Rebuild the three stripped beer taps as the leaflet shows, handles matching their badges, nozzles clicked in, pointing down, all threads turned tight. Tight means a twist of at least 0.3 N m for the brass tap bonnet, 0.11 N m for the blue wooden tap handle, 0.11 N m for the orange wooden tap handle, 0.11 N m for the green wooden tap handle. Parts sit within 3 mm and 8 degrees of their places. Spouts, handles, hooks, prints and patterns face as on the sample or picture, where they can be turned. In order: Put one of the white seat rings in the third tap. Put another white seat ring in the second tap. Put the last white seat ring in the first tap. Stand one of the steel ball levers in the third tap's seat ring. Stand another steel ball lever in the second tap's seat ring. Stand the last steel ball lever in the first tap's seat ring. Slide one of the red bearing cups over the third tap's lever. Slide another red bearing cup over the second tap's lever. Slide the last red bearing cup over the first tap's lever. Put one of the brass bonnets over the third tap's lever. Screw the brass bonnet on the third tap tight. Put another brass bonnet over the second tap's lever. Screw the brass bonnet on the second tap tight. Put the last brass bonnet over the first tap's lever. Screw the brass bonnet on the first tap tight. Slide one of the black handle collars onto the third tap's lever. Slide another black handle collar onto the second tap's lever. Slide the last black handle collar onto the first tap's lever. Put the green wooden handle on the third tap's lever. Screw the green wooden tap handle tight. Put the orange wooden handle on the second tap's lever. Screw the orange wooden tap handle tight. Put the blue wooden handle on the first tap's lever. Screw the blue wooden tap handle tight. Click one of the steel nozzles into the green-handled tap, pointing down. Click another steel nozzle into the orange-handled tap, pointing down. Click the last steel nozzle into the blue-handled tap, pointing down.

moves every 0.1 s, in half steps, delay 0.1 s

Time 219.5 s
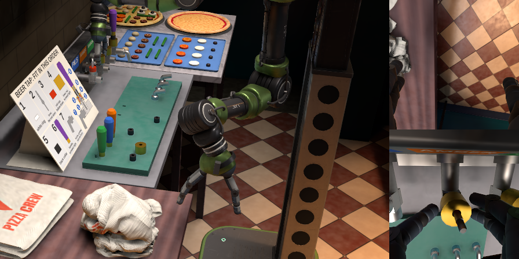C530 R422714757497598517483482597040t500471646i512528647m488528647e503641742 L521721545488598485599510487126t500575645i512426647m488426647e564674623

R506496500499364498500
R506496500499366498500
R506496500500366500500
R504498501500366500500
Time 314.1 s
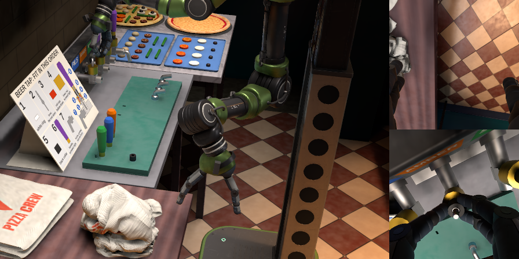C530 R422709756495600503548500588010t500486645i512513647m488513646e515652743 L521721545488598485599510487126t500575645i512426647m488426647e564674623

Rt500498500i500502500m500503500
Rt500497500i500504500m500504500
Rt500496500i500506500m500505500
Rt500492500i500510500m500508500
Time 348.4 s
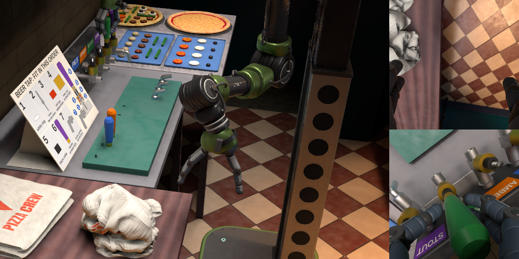C530 R425696781491597479458478412029t500476645i512523646m488523647e503623748 L521705545488598485599510487126t500575645i512426647m488426647e564658623

R497498499501366502500
R499498498501366502500
R499498498501368502500
R499498498500368500500
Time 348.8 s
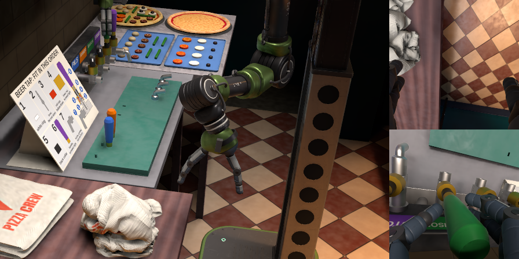C530 R424697781508597479534477409029t500476645i512523646m488523647e507628747 L521705545488598485599510487126t500575645i512426647m488426647e564658623

R499498498501374502500
R500498500501410502500
hold
hold
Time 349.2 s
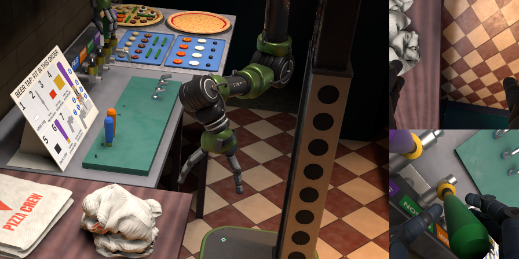C530 R424697781519597488583478449029t500476645i512523646m488523647e509629747 L521705545488598485599510487126t500575645i512426647m488426647e564658623

hold
hold
Rt500504500i500496500m500495500
R504498499500502500500t500505500
Rt500505500i500496500m500494500
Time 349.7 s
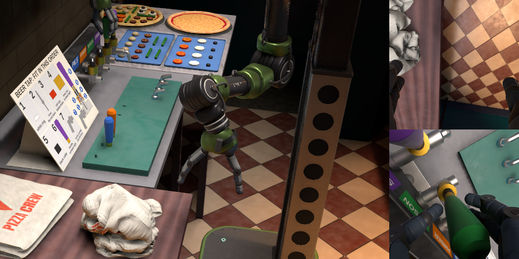C530 R424697781519597489584478451024t500479645i512520646m488520647e509629748 L521705545488598485599510487126t500575645i512426647m488426647e564658623

R502498499500504500500t500505500i500496500m500494500
R502498499t500505500i500496500m500494500
R502498499500510500500t500499500i500496500m500499499
R504498501500546500500t500504498i500498499m500496498
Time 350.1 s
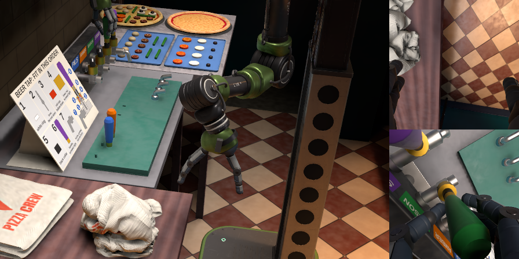C530 R424696781519597488583478448019t500481646i512518647m488517648e509629747 L521705545488598485599510487126t500575645i512426647m488426647e564658623

R506498500500586500500t500510496i500494498m500492497
R507498502500618500500t500516494i500491497m500488496
R507498502500628500500t500511496i500494498m500491497
R507498502502632499500
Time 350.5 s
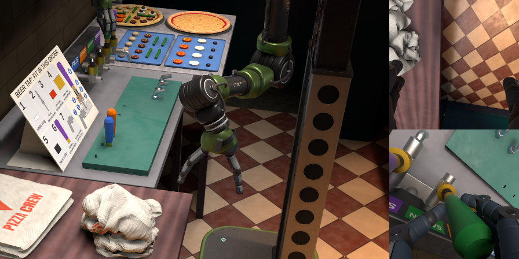C530 R425697781510597479540477411017t500483645i512517646m488516647e508628747 L521705545488598485599510487126t500575645i512426647m488426647e564658623

R506498500502632499500t500510496i500493497m500491497
R506498500502634499500t500512496i500491497m500490497
R506498498500634500500t500513495i500490496m500489496
R506498498500632500500t500514494m500488495
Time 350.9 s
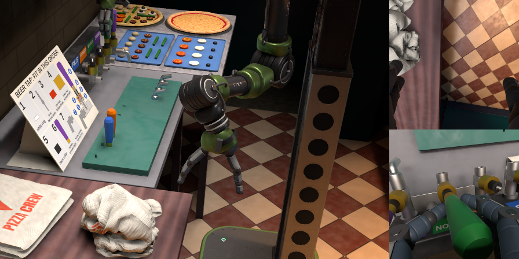C530 R425697781492597479465477409016t500483645i512517646m488516647e504624748 L521705545488598485599510487126t500575645i512426647m488426647e564658623

R505498496500632500500
R507496496500632500500m500488496
R507496496499632498500
R505496496499632498500
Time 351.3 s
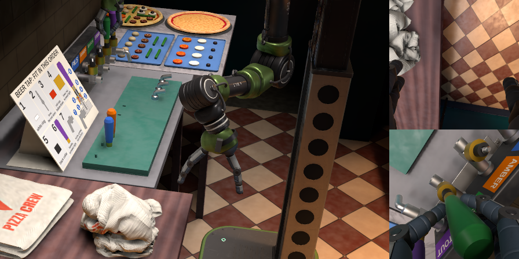C530 R425697781479597491411477461016t500483645i512517646m488516647e501619750 L521705545488598485599510487126t500575645i512426647m488426647e564658623

R503496495500632500500
R503496495500632500500
R504498494500632500500
R503496495500632500500
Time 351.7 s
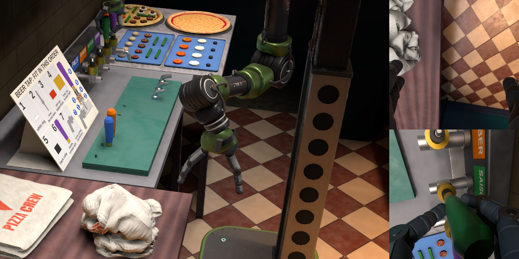C530 R425697780479597508409477536016t500483645i512517646m488516647e499616752 L521705545488598485599510487126t500575645i512426647m488426647e564658623

R501496496500632500500
R501496496498632501500
R501498496498632501500
R499498498498632501500
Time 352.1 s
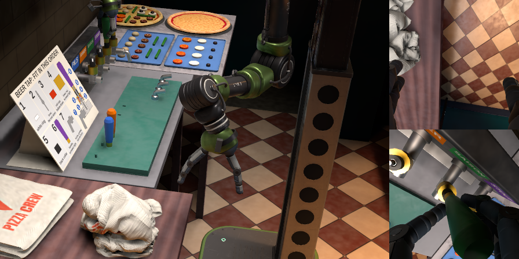C530 R425697780491597521461477589016t500483645i512517646m488516647e502619752 L521705545488598485599510487126t500575645i512426647m488426647e564658623

R497498499500632500500
R500498500500632500500
R500498500501632502500
R501498502501632502500
